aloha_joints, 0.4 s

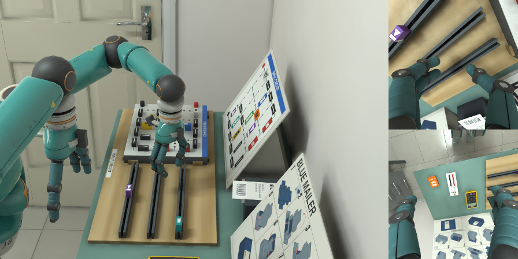R joints 149 71 -74 107 131 -107 -14, 372 -146 305, 0 0 -100, 0 100 0, 126, tips 0 -75 146, 12 74 147, -12 74 147. L joints 114 82 -76 108 -75 90 109, 486 257 92, -1 -2 -100, 54 84 -2, 45, tips 0 32 145, 12 -31 146, -12 -30 146. Torso joints 389. Base. Camera 730 -906 931, -13 84 -52, 99 16 2
[1.998, 1.433, -1.331, 1.890, -1.312, 1.568, 1.910, 0.36, 0.000, 0.032, 0.145, 0.012, -0.031, 0.146, -0.012, -0.030, 0.146, 2.595, 1.244, -1.298, 1.868, 2.288, -1.872, -0.242, 1.00, 0.000, -0.075, 0.146, 0.012, 0.074, 0.147, -0.012, 0.074, 0.147, 0.389, 0.000, 0.000, 0.000]

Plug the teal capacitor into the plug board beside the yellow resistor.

[2.019, 1.233, -1.309, 1.801, -1.344, 1.595, 1.730, 0.36, 0.000, 0.031, 0.145, 0.012, -0.031, 0.146, -0.012, -0.030, 0.147, 2.594, 1.245, -1.298, 1.869, 2.288, -1.871, -0.243, 1.00, 0.000, -0.075, 0.146, 0.012, 0.074, 0.147, -0.012, 0.074, 0.147, 0.389, 0.000, 0.000, 0.000]
